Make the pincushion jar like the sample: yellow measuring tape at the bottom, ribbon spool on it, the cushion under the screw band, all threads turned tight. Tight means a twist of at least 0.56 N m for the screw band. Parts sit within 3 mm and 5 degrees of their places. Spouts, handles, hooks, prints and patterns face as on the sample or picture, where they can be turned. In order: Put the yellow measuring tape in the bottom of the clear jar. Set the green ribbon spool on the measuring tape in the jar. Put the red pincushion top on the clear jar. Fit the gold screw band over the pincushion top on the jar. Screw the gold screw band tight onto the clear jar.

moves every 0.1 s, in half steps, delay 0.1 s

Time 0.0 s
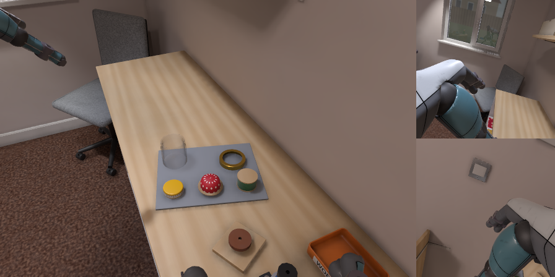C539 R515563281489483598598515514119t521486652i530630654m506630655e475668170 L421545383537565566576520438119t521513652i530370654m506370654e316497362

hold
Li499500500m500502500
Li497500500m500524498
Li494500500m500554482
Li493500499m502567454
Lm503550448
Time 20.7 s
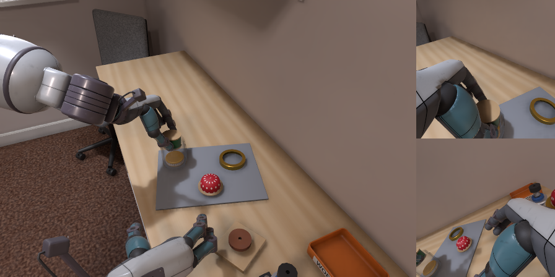C539 R480617331493550586600500508105t521495654i530621655m506621654e480665197 L474617402547589500493503400028t522477653i522411654m509445579e335547394

Lt501487498i502512498
Lt500501500i500501500
Li500499500
L500500500
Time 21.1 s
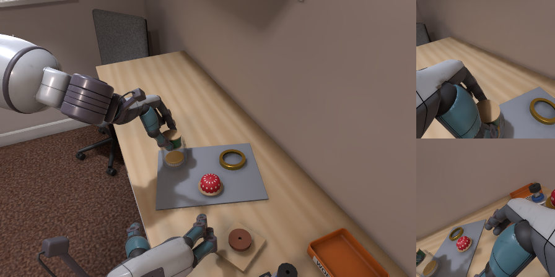C539 R480617331493550586600500508105t521495654i530621655m506621654e480665197 L474617402547589500493503400030t522477654i522410655m509445579e335547394

Lt500500499i500499500
Lt500501500
Lt500504500i499496500m500500501
Lt500506500i499492500m500501506
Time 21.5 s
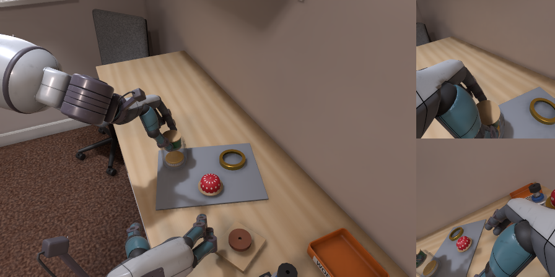C539 R480617331493550586600500508105t521495654i530621655m506621654e480665197 L474617402547588500493503400032t522479653i522408655m509445579e335547394

Lt500504500m500500507
Li500496500m500500507
Lm500500507
Lm500500506
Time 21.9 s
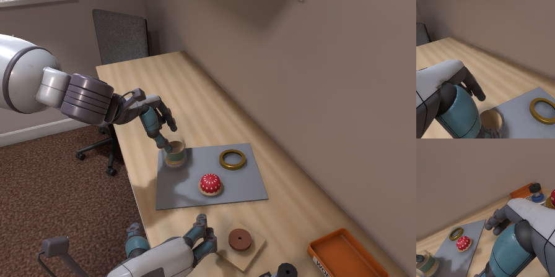C539 R480617331493550586600500508105t521495654i530621655m506621654e480665197 L474617402547588500493503400040t521484653i521401655m509445586e335547394

Lt500499500
Lm500500502
hold
Lm500500501
hold
L502496499501500504500t500504500i500496500
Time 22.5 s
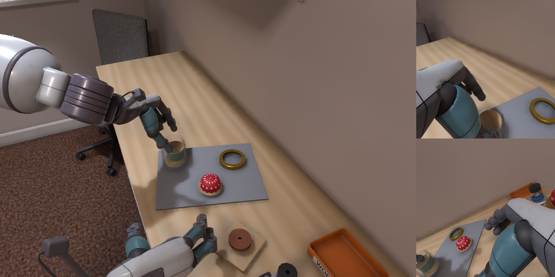C539 R480617331493550586600500508105t521495654i530621655m506621654e480665197 L474617402547588500493503400040t522483653i521401655m509446593e335547394

L502486499503500512500t500506500i500494500
L505480504507498522500t500506500i500494500
L507478514509496530500
L512482525510496536500
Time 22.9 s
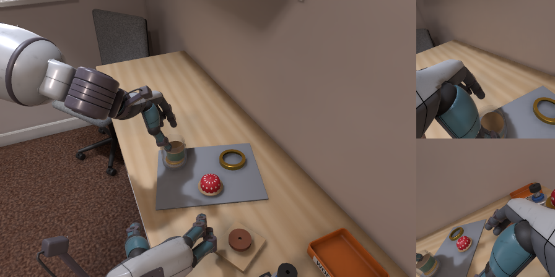C539 R480617331493550586600500508105t521495654i530621655m506621654e480665197 L474615402537593503493506400048t521489653i521395655m509445593e339540393

L516488530513496540500
L514494531512496538500
L514496531512496535500
L509504528509498528500
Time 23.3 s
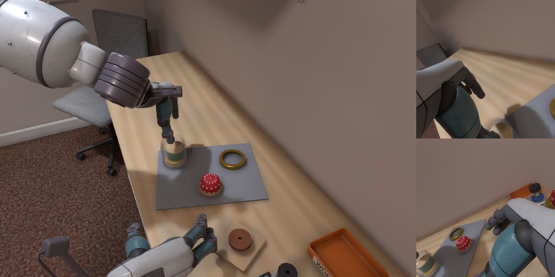C539 R480617331493550586600500508105t521495654i530621655m506621654e480665197 L476613409512599511493512401049t521489653i521394655m509445593e357522390

L506516520507498517500
L502528513e526506502
L500536507501500502500e515516507
L499536503
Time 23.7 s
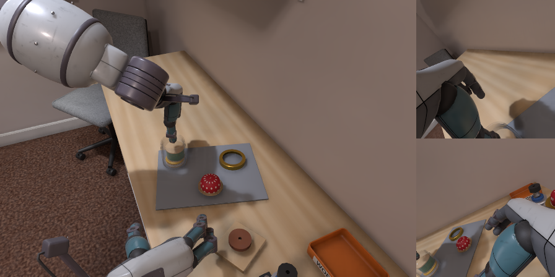C539 R480617331493550586600500508105t521495654i530621655m506621654e480665197 L477617413501599515493515401049t521489653i521394655m509445593e368518387

L500528500
L502516499
hold
L499512503
